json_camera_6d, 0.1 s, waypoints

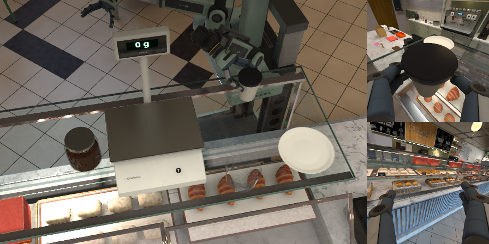R -411 -491 2195, -36 79 -50, -92 -40 3, 126, tips 0 -75 146, 12 74 147, -12 74 147. L 240 -154 1714, 72 70 -2, -62 63 -47, 71, tips 0 46 145, 12 -44 147, -12 -41 147. Camera 2711, 0 -60 -80
{"right": {"position": [-0.411, -0.491, 2.195], "rotation": [0.173, -0.472, -0.864, -0.917, -0.397, 0.034], "gripper": 0.126, "thumb": [0.000, -0.075, 0.146], "index": [0.012, 0.074, 0.147], "middle": [-0.012, 0.074, 0.147]}, "left": {"position": [0.240, -0.154, 1.714], "rotation": [0.314, -0.346, -0.884, -0.623, 0.628, -0.467], "gripper": 0.071, "thumb": [0.000, 0.046, 0.145], "index": [0.012, -0.044, 0.147], "middle": [-0.012, -0.041, 0.147]}}

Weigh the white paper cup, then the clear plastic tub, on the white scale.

{"right": {"position": [-0.411, -0.491, 2.195], "rotation": [0.173, -0.472, -0.864, -0.917, -0.397, 0.034], "gripper": 0.126, "thumb": [0.000, -0.075, 0.146], "index": [0.012, 0.074, 0.147], "middle": [-0.012, 0.074, 0.147]}, "left": {"position": [0.223, -0.143, 1.690], "rotation": [0.290, -0.324, -0.900, -0.691, 0.580, -0.431], "gripper": 0.056, "thumb": [0.000, 0.037, 0.145], "index": [0.012, -0.037, 0.146], "middle": [-0.012, -0.034, 0.147]}}
